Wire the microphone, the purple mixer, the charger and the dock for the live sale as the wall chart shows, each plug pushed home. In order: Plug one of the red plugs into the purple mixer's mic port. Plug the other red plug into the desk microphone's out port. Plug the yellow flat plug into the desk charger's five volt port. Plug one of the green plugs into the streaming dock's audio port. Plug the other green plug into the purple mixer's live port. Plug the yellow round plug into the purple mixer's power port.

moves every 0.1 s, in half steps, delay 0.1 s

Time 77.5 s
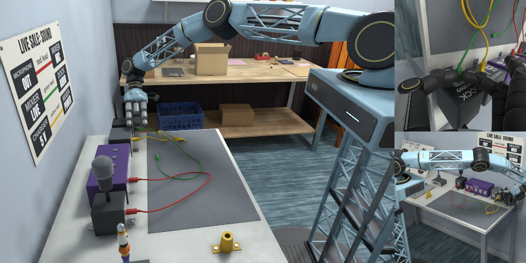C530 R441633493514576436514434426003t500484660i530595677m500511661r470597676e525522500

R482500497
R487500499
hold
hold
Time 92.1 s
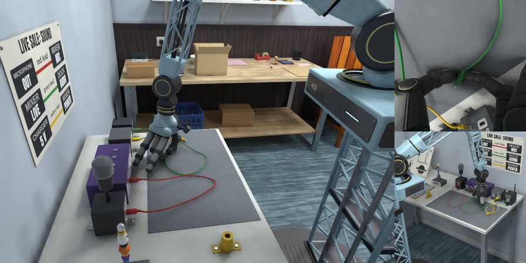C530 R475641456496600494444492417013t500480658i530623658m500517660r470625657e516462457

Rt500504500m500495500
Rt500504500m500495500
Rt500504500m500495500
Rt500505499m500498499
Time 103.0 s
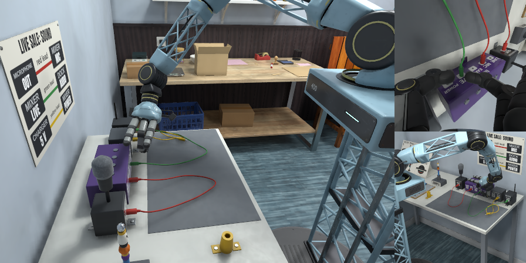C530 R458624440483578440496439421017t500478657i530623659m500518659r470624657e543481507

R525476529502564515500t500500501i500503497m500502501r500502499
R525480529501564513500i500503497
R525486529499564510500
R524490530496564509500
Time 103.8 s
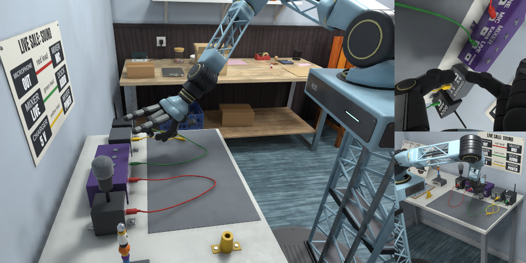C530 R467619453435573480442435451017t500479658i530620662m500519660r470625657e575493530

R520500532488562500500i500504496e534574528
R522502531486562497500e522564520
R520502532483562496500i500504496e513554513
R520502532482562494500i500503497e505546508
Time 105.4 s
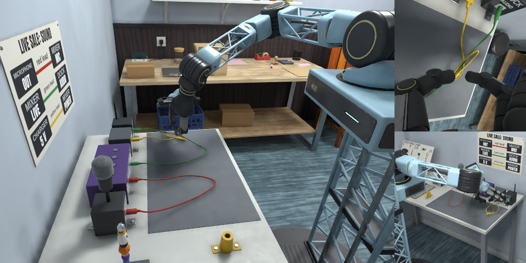C530 R483623481477594525471469591018t500479658i530624658m500519660r470625657e584527536

R509530525475560487500e503546498
R511536526478560488500e509548499
R509532522481558488500e508548497
R508530521483552487500
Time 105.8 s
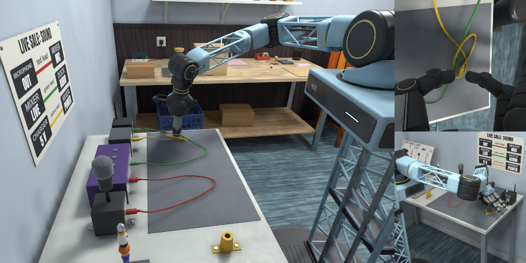C530 R485630486494599515511486598018t500479658i530625657m500519660r470625657e586537536

R507524515485542491500
R505516511492528495500
R503508505497514499500
R501502502
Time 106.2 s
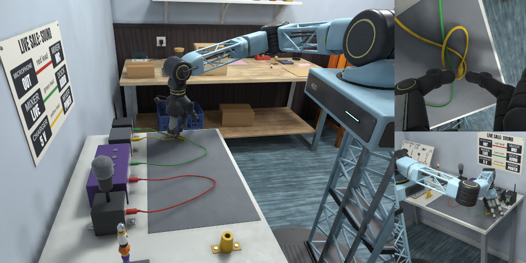C530 R487634489503600506535493593018t500479658i530625657m500519660r470625657e587541536

hold
hold
hold
R501506490502502499500t500502500m500498500
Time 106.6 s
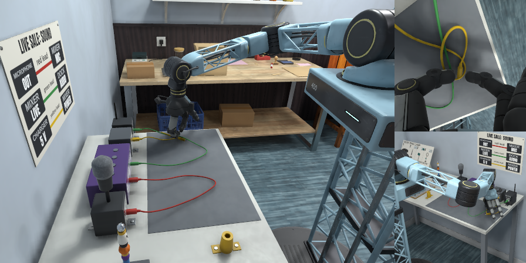C530 R487634489503600506537493593018t500479658i530625657m500519660r470625657e587541536

R501512483502504499500t500501500m500497499
R502520485t500505498i500497502m500492496r500496504e495518496
R501520494t500499500i500500499m500499500r500500499
R501520502t500503499i500499501m500495498r500498502
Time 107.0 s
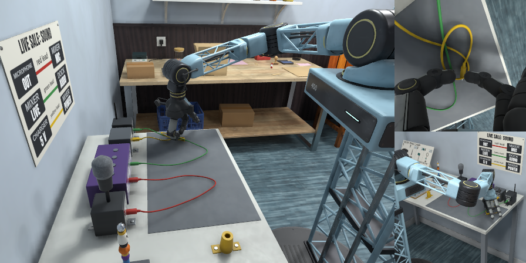C530 R487637486503600507538492592011t500481657i530623659m500515658r470623658e586544535

R499516503t500500501i500503498m500503502r500502498
R502514503
R503510505
R504510507t500500501r500503497
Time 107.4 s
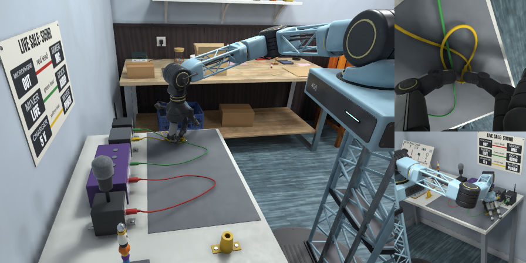C530 R487640487503600507538492592010t500481657i530624657m500515658r470622659e586545535

R504512507
R503512505m500504504
R502512503t500500501m500506505
R501512502m500507507
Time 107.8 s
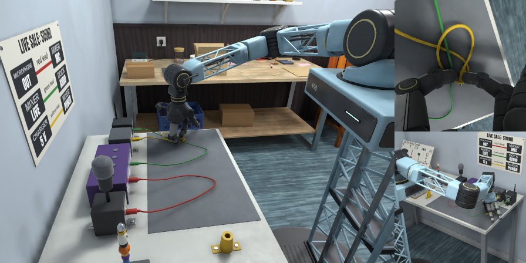C530 R487641488503600507538492592008t500481658i530624658m500512656r470622659e586545535

Rm500508508
Rm500509508
Rm500511509
Rm500512510
R501508502m500513511
R501500502t500501500m500514511
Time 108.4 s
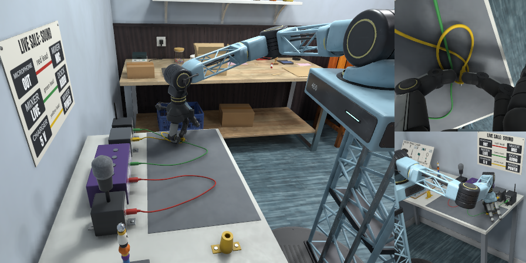C530 R487640488503600507538492592009t500481658i530624658m500513657r470622659e586545535

R501494502m500514511
R499494503m500513509e503502501
Rt500500499
R500496500m500503501
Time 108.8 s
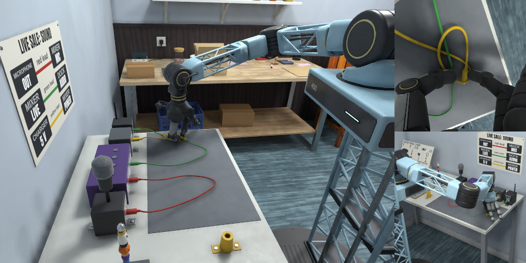C530 R487639488503600507538492592020t500482658i530624658m500525667r470622659e586545535

Rm500500499
Rm500498497
Rt500500499i500501499m500514502r500502498
Rt500499501m500493495r500504497
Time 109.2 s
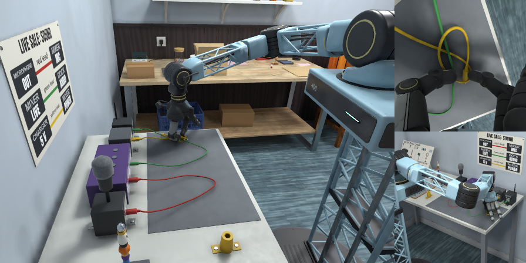C530 R487639488503600507538492592021t500482657i530624658m500526665r470622659e587545535

R502504503m500491495
R505506508i500502498m500485493r500502498
R508508514m500493497
R510508515
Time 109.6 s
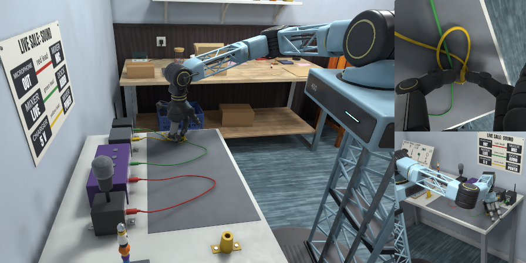C530 R488640489503600507538492592013t500481658i530623659m500517660r470625657e587545535

R506506510m500501500
R503504505m500501500
hold
hold
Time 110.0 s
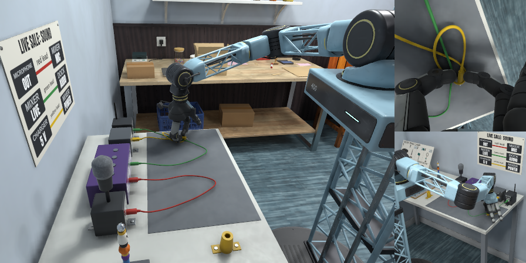C530 R489640491503600507538493592012t500481658i530623659m500516659r470624657e589545536

Rm500502501
Rt500503500i500502498m500498501
Rt500505500m500496501
R503502501t500505500
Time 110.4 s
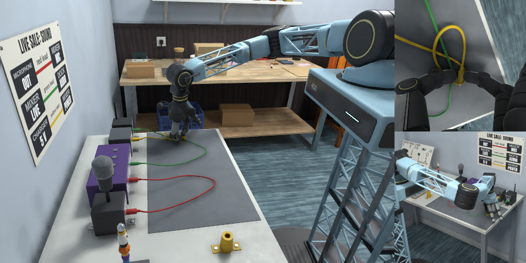C530 R489640491503600507538493592010t500481658i530623659m500515660r470624657e589545536

Rt500505500m500495500
Rt500504500m500501500
Rt500500499m500499499
Rt500506496i500501499m500488494r500497503
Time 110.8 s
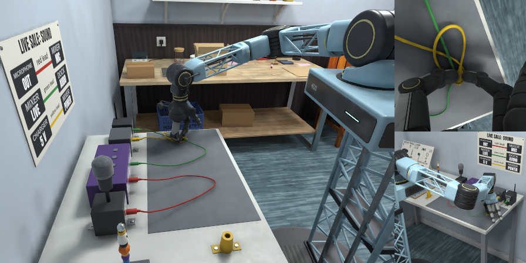C530 R489640491503600507538493592005t500485658i530622659m500513660r470624657e589545536

Rt500513491i500497502m500477486r500493506
Rt500519487i500494505m500470478r500493506
Ri500492506m500470478r500492506
Ri500494504r500492506
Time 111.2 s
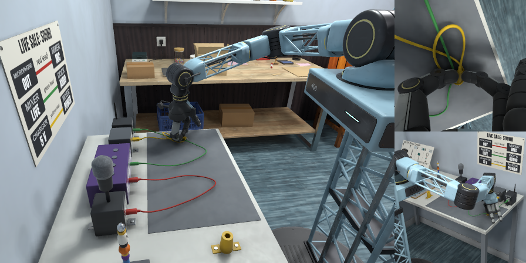C530 R489640491503600507538492592004t500485659i530614666m500512660r470617663e589545536

Rt500520486i500496503m500470478r500492506
Ri500499501r500492505
Ri500501499m500469478r500492505
Rr500492505
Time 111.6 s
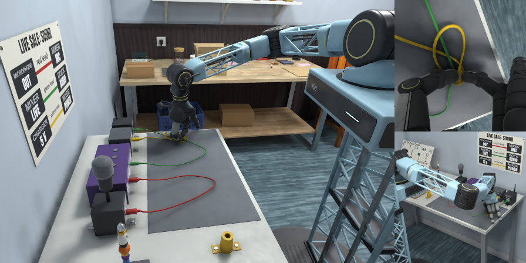C530 R489640491503600507538493592004t500485659i530608670m500512660r470607670e589545536

Rr500492505
Rt500521485i500497502
Ri500495503
hold
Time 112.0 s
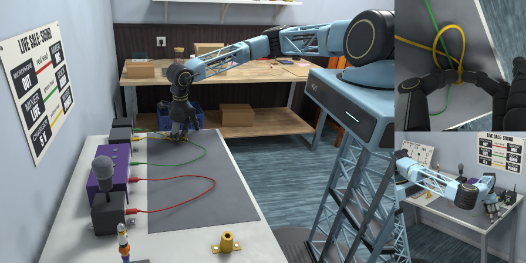C530 R489640491503600507538492592004t500485659i530606671m500512660r470601674e589545536

R500502500501500502500
R502498499508500509500
R502494499514498519500i500498501r500499500
R500488500522496531500e540502508
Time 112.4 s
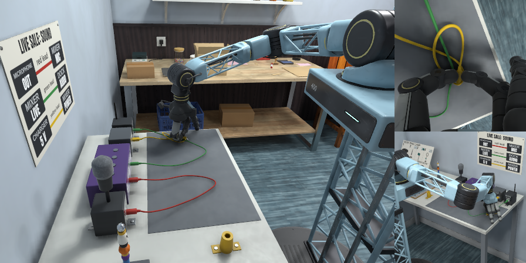C530 R489640491497599512539490592004t500485659i530603673m500511660r470600675e591544537

R496482500525494541500e553506509
R491476501524492542500i500498501m500469477r500498501e552506508
R489470502518488533500e545498507
R486466504511484521500
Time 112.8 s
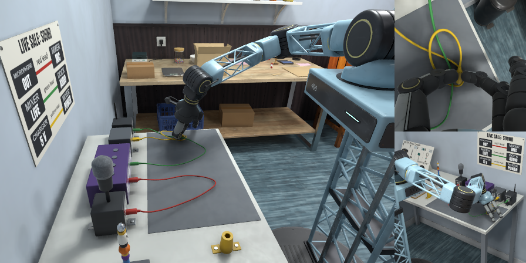C530 R487635492471592525536486592004t500484659i530601674m500511661r470598675e600544538

R485464507505482511500
R489474505500486504500
hold
Ri500498501r500499500
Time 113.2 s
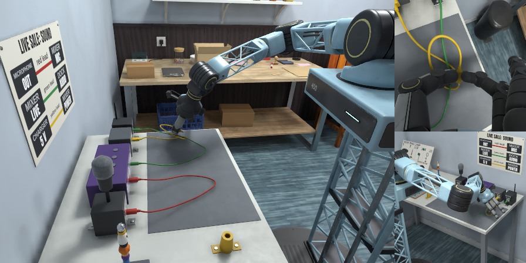C530 R485630493465590524528486595004t500484659i530600674m500511661r470597676e603540539

hold
hold
R499492498500488496500r500498500
R497486495499474491500e495464503
R492474491500456486500e489440505
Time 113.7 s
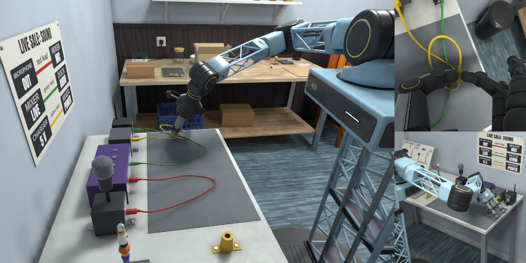C530 R485630493465591522523485596004t500484659i530599675m500511661r470595676e603536540

R492470486503442482500e480426503
R489466483505432478500e468412501
R490468480507428477500
R489472479509428480500e456426490
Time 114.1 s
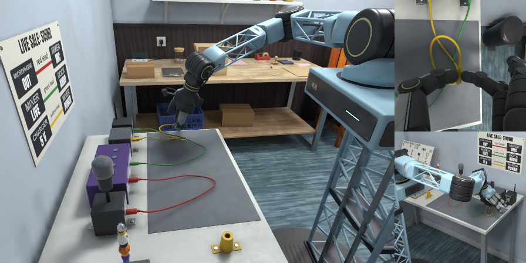C530 R483624490471595511481482597004t500484659i530599675m500511661r470594676e597520539

R490474476511426484500e463440490
R492482476514426489500e468456490
R493486478516426495500e475458490
R494492475515426498500e480466491
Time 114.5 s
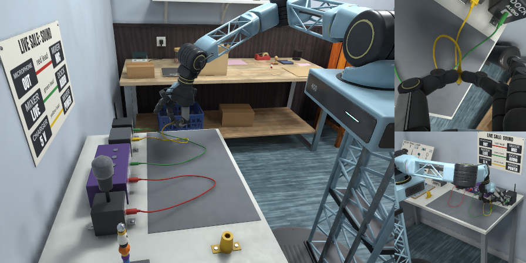C530 R481619485476597506434479572004t500484659i530599675m500511661r470594676e590510537

R496492474516426499500e483470492
R496494474517426504500e491472494
R495496473516426507500e494476494
R496498472514426508500e497482495
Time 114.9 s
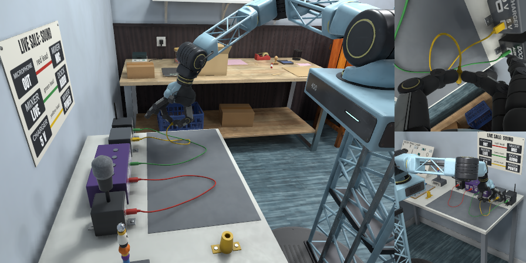C530 R480618480472596504408472526004t500484659i530599675m500511661r470594676e588504536

R495500473514426508500e501484497
R492502472512428511500e504490500
R490504466508428514500e504492500
R486508459503426517500e502494499
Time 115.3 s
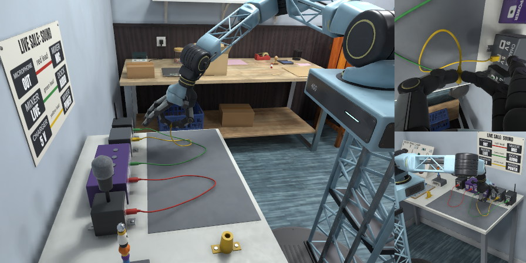C530 R479618475467594498408467481004t500484659i530599675m500511661r470594676e588501536

R485512453501430516500e477466486
R487510464497452511500e462444477
R492506479498476504500e460438473
R497504492497490502500e464444473
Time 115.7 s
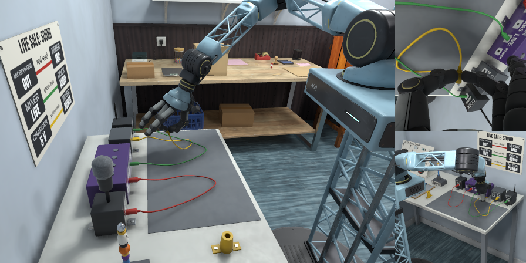C530 R476620465462591482430459441004t500484659i530599675m500511661r470594676e582492532

R499500498498492501500e465442470
R501508490498490501500e451432460
R504518481497490499500e421414434
R506520480499490498500e402398410
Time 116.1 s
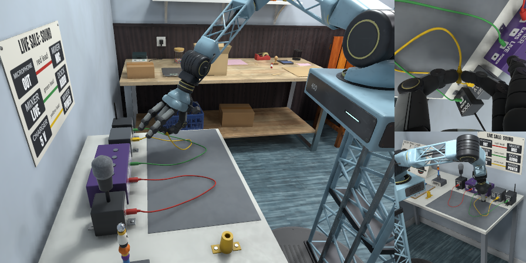C530 R476622464462590478435457437004t500484659i530599675m500511661r470594676e571478523

R499504491500492500500e401392394
R492486505499494503500e416400388
R488482507500494504500e433422405
R491494501500494504500e449456430
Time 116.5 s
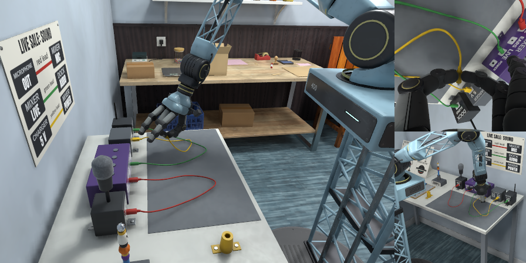C530 R475622463462589475439456434004t500484659i530599675m500511661r470594676e555459503

R496504493500492500500e459478450
R499504494500492500500e464482454
R500500493500492500500e466482457
R499500491500492500500e475488468
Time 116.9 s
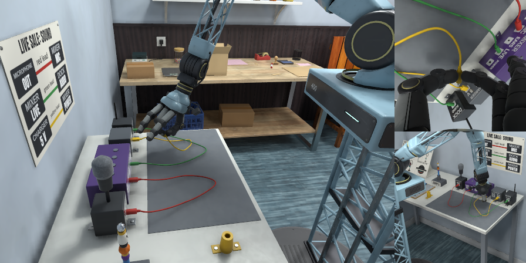C530 R474622463462589474442455432004t500484659i530599675m500511661r470594676e549456496

R499502494500492500500e484496482
R499504494498492501500e487500487
R497502492499490503500e484500486
R491508478497472507500
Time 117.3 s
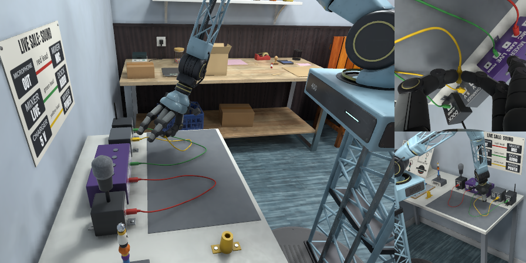C530 R474622461463588471447454428004t500484659i530599675m500511661r470594676e544455491

R481514462492448510500
R475524452486432508500
R470526453484428505500
R466528457481432496500e409570437
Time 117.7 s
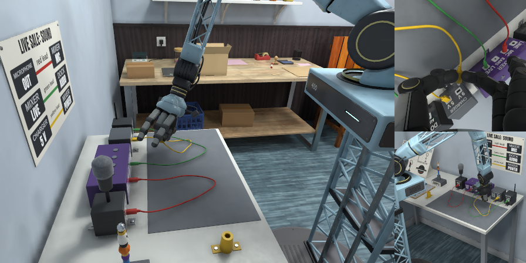C530 R470625453472584453479447418004t500484659i530599675m500511661r470594676e531462483

R462530462479436485500
R461528468483444480500
R462522477488456481500
R464516485493474488500
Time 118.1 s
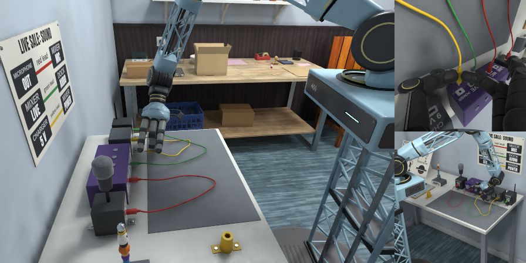C530 R464630446500578437506437422004t500484659i530599675m500511661r470594676e518475473

R464512487
R471506492499498498500
hold
R496500498
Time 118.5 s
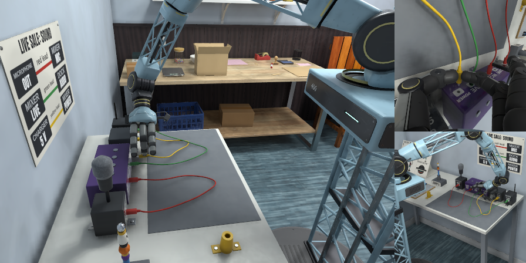C530 R457633444513575435512434426004t500484659i530599675m500511661r470594676e511485468

hold
hold
R497500499499500503500
R494500499
